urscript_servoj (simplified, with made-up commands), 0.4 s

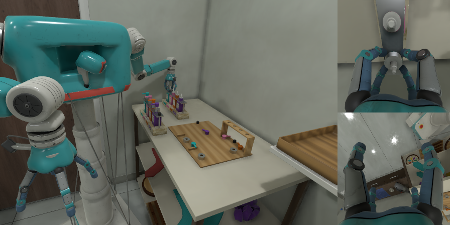R joints 68 46 -69 92 -100 86 148, 485 -202 214, 0 0 -100, 0 100 0, 126, tips 0 -73 123, 72 0 123, 0 72 123, -72 0 123. L joints -40 26 83 84 43 -105 30, -170 707 138, 0 -1 -100, 39 -92 1, 41, tips 0 27 123, 27 0 123, 0 -27 123, -26 0 123. Torso joints 580. Base. Camera 867 -232 542, -68 62 -40, 66 75 4
right: servoj([1.1860, 0.8063, -1.1970, 1.6030, -1.7457, 1.4968, 2.5827])
right: rq_move(0)
right: set_thumb([0.000, -0.073, 0.123])
right: set_index([0.072, 0.000, 0.123])
right: set_middle([0.000, 0.072, 0.123])
right: set_ring([-0.072, 0.000, 0.123])
left: servoj([-0.6953, 0.4521, 1.4522, 1.4601, 0.7469, -1.8307, 0.5199])
left: rq_move(173)
left: set_thumb([0.000, 0.027, 0.123])
left: set_index([0.027, 0.000, 0.123])
left: set_middle([0.000, -0.027, 0.123])
left: set_ring([-0.026, 0.000, 0.123])
set_torso([0.580])
set_base([0.000, 0.000, 0.0000])

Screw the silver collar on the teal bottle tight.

right: servoj([1.1852, 0.8067, -1.1972, 1.6033, -1.7465, 1.4957, 2.5826])
left: servoj([-0.6917, 0.4501, 1.4558, 1.4648, 0.7468, -1.8329, 1.3898])
set_torso([0.581])
